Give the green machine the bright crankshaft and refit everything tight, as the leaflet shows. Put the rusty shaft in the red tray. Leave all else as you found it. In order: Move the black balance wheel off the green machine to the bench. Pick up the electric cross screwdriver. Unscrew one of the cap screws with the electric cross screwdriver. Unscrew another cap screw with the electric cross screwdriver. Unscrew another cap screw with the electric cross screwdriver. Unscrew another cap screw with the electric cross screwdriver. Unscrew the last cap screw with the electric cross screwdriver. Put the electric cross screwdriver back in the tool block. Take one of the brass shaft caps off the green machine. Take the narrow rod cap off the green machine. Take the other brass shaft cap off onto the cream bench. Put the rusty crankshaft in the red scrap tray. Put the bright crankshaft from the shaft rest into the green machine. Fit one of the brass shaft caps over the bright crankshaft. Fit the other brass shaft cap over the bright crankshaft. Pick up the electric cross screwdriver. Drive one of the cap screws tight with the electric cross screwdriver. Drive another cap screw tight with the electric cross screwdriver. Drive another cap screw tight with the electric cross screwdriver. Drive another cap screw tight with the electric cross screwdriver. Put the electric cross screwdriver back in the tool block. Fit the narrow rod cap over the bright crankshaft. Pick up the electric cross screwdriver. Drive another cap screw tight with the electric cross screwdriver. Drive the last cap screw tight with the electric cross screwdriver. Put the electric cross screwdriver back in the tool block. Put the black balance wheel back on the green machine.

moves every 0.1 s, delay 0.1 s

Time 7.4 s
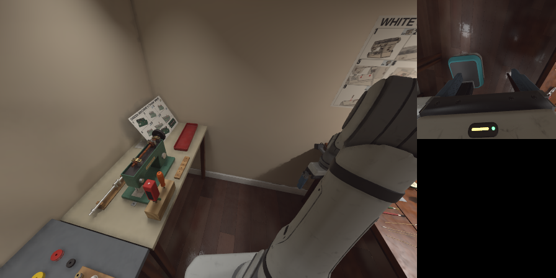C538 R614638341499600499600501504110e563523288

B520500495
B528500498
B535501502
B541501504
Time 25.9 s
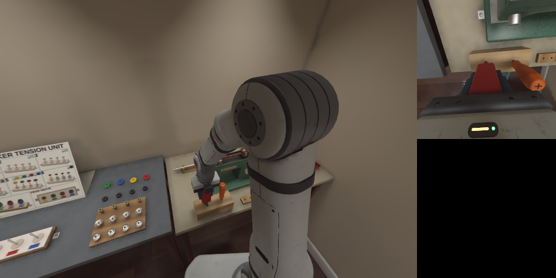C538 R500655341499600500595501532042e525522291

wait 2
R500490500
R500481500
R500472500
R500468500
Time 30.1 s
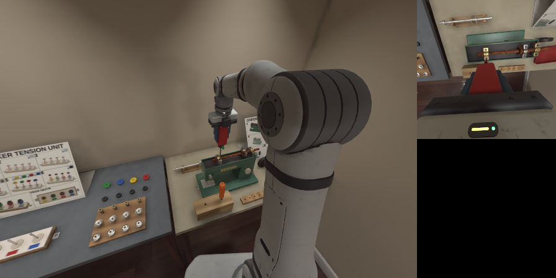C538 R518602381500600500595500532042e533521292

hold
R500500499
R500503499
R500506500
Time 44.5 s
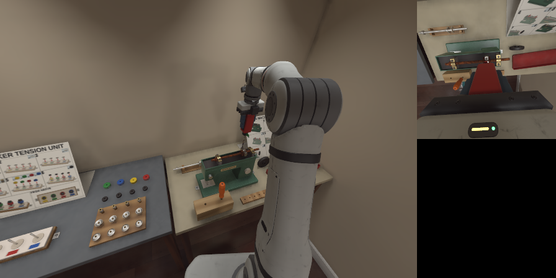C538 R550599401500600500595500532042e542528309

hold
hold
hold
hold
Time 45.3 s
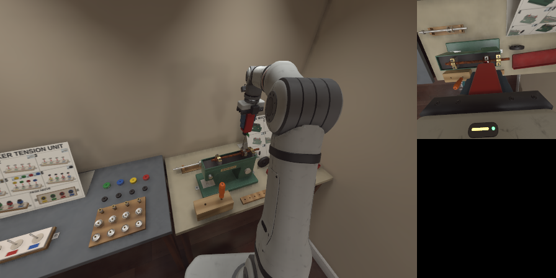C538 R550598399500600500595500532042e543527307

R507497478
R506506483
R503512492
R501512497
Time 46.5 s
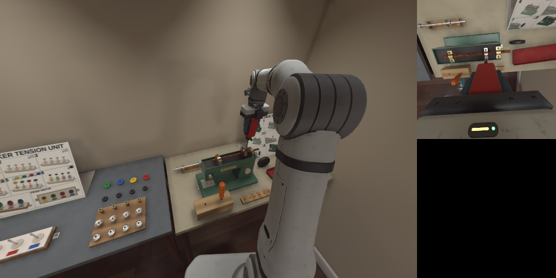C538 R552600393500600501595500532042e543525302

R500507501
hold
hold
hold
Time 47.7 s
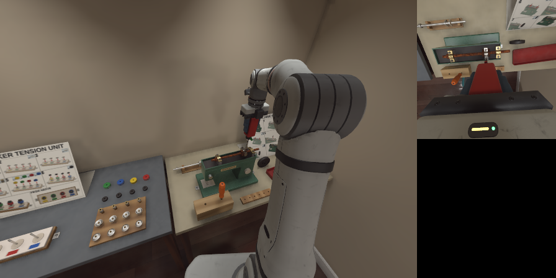C538 R552599393500600500595500532042e543525302

R500507501
hold
hold
hold
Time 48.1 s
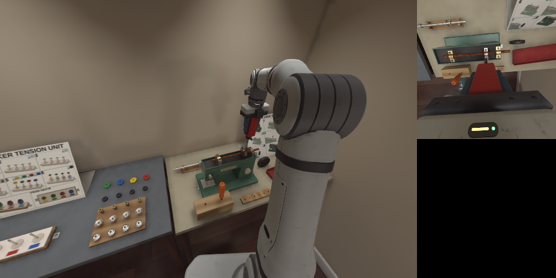C538 R552599393500600500595500532042e543525302

hold
hold
hold
hold
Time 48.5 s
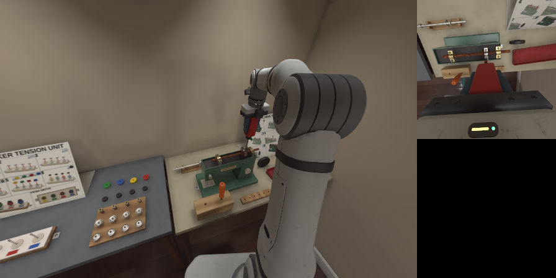C538 R552599393500600500595500532042e543525302

hold
hold
hold
hold
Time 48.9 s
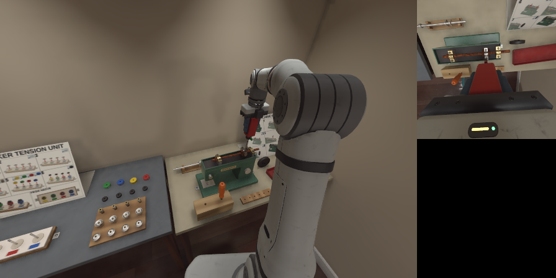C538 R552599393500600500595500532042e543525302

hold
hold
hold
hold
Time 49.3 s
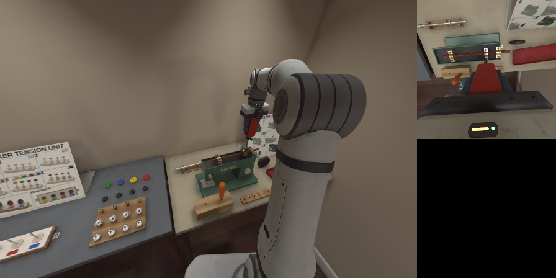C538 R552599393500600500595500532042e543525302

hold
hold
hold
R500500500
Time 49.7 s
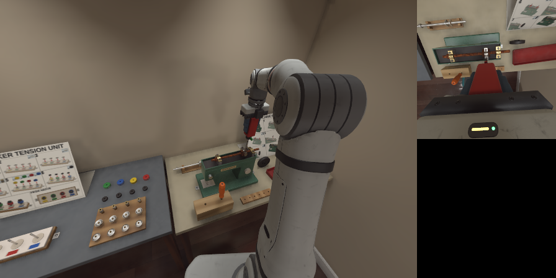C538 R552599393500600500595500532042e543525302

R502493501
R509489503
R518489505
R526495508
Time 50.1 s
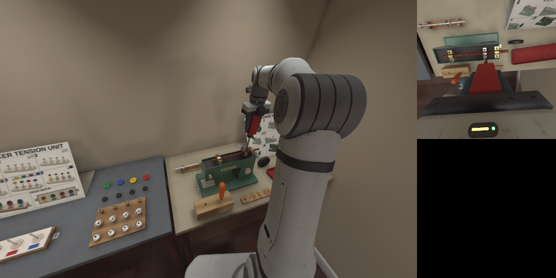C538 R556596394500600500595500532042e544525302

R529500511
R521509507
R510517503
R501519500
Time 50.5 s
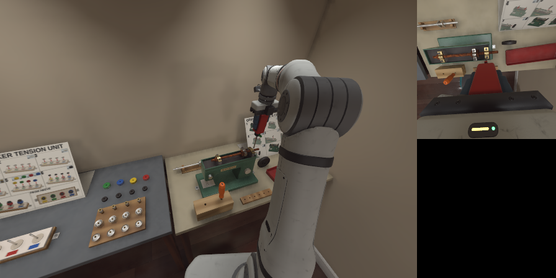C538 R564600397499600500595501532042e547527306

R499515500
R500508500
hold
hold
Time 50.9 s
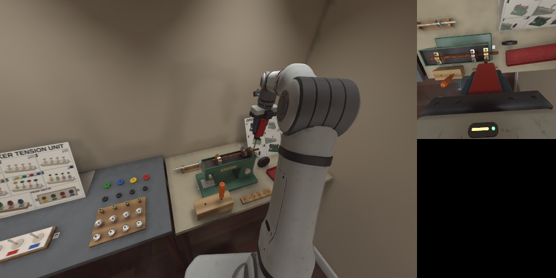C538 R564603397500600500595500532042e547527307

hold
hold
hold
hold
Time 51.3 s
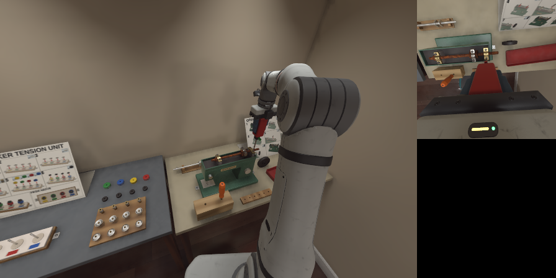C538 R564602397500600500595500532042e547527307

hold
R500507500
hold
hold
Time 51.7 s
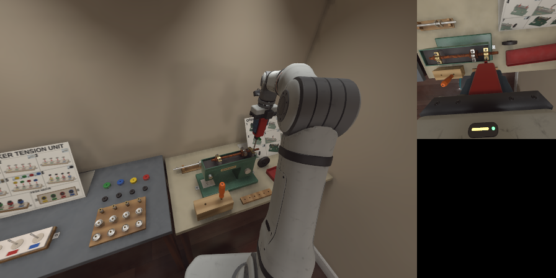C538 R564602397500600500595500532042e547527307

hold
hold
R500507501
hold
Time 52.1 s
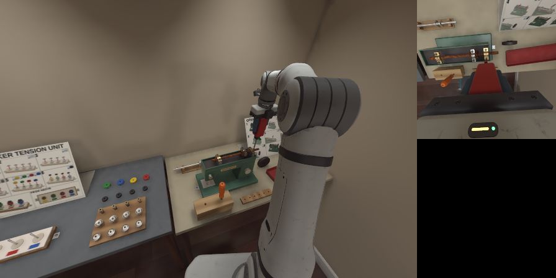C538 R564602397500600500595500532042e547527307

hold
hold
hold
hold
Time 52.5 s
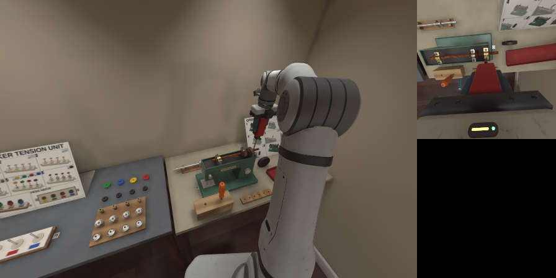C538 R564602397500600500595500532042e547527307

R500507501
hold
hold
R500507500
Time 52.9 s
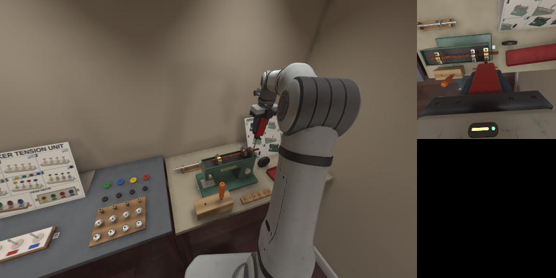C538 R564602397500600500595500532042e547527307

hold
hold
hold
R500507501
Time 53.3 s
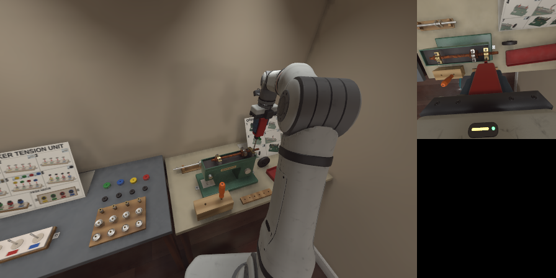C538 R564602397500600500595500532042e547527307

hold
hold
R500507500
hold
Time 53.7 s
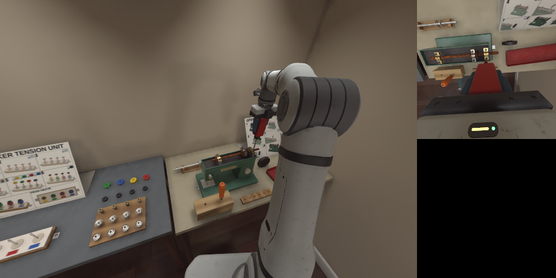C538 R564602397500600500595500532042e547527307

hold
hold
hold
hold
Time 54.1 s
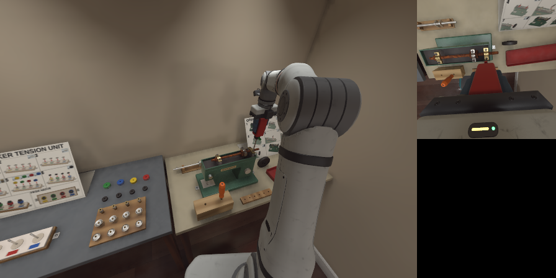C538 R564602397500600500595500532042e547527307

hold
hold
hold
R500500501
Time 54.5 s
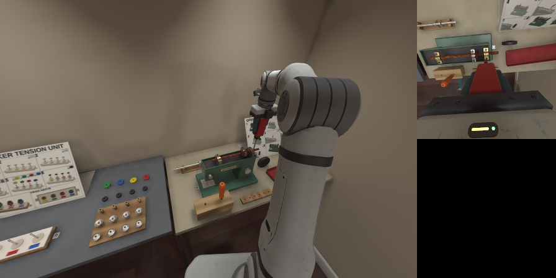C538 R564602397500600500595500532042e547527307

R499493502
R496490510
R493489518
R493499520
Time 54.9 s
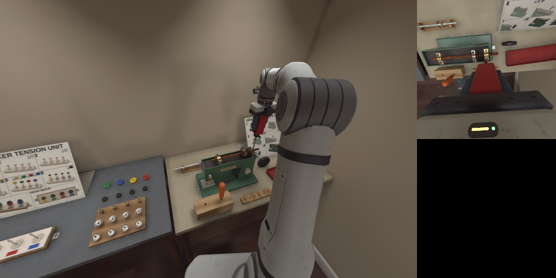C538 R563599401500600500595500532042e547529310

R495507516
R497512508
R499511503
R500508500
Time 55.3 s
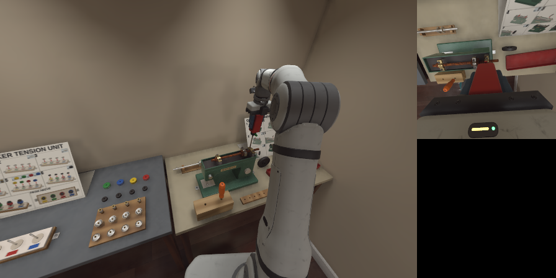C538 R561603405500600500595500532042e547531314

hold
hold
R499506500
hold
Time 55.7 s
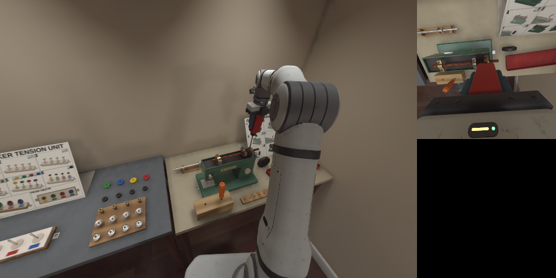C538 R561602405500600500595500532042e547531314

hold
hold
R500507501
hold
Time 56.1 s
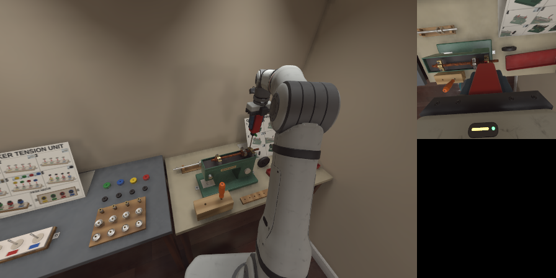C538 R561602405500600500595500532042e547531314

hold
R499508500
hold
hold
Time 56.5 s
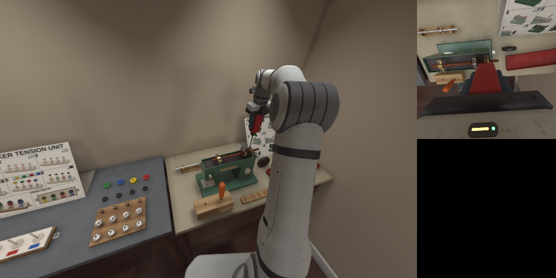C538 R561602405500600501595500532042e547531314

R500508501
hold
hold
hold
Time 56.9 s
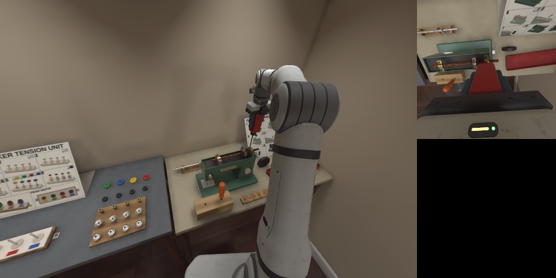C538 R561602405500600500595500532042e547531314

R499508500
hold
hold
R500508501
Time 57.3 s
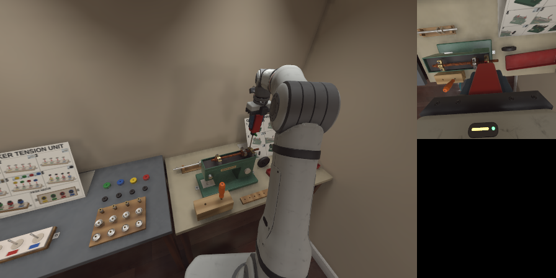C538 R561602405500600501595499532042e547531314

R500508501
R500507500
hold
hold
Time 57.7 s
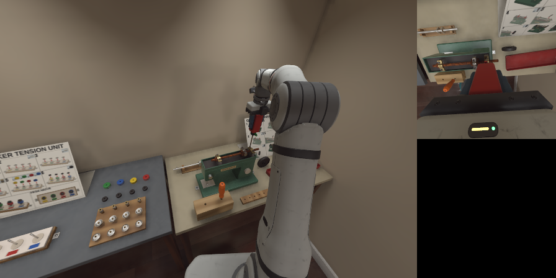C538 R561602405500600501595500532042e547531314

hold
R500508500
hold
hold
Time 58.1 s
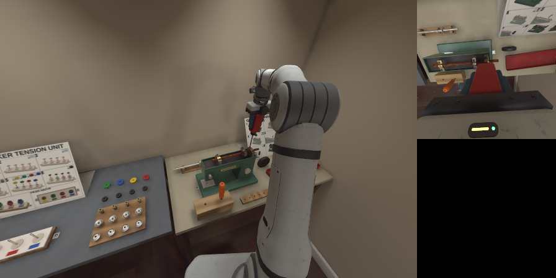C538 R561602405500600501595500532042e547531314

hold
hold
hold
hold
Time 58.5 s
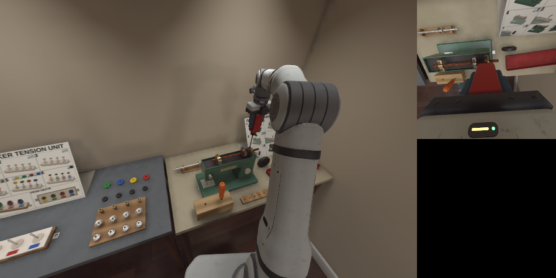C538 R561602405500600501595500532042e547531314

hold
hold
hold
R500507501
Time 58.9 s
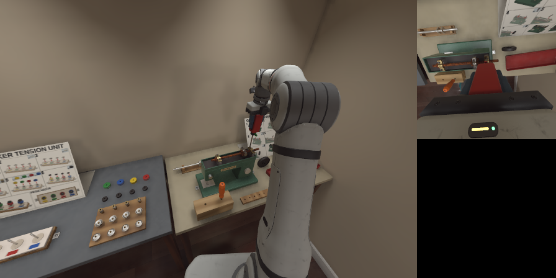C538 R561602405500600501595500532042e547531314

hold
hold
hold
hold
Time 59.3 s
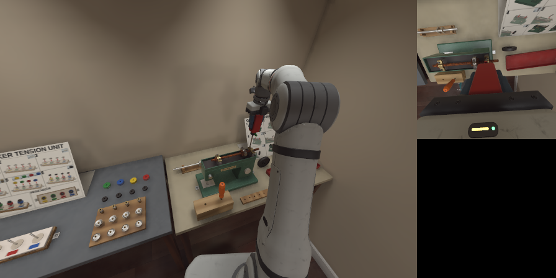C538 R561602405500600500595500532042e547531314

hold
R500495500
R499484500
R496477503
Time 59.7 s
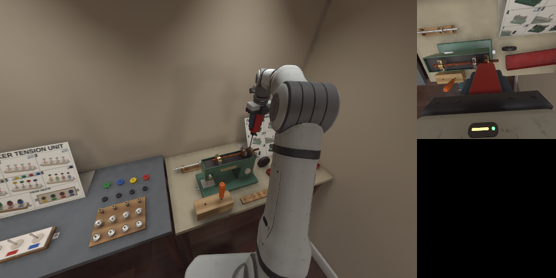C538 R561600405500600500595500532042e547531313

R492482506
R485504516
R479527523
R477546524
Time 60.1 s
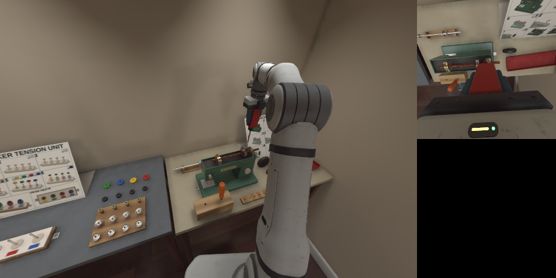C538 R556601411500600500595500532042e545534318

R480556521
R488561513
R495561506
R499552501
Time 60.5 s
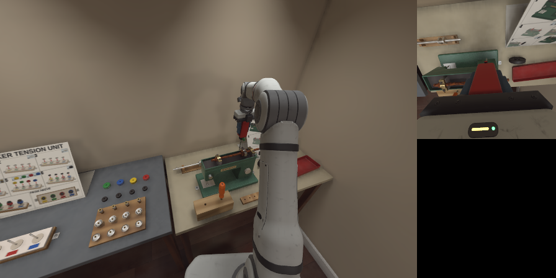C538 R550625417500600499595500532042e543541327

R500539499
R501521496
R503507492
R504499489
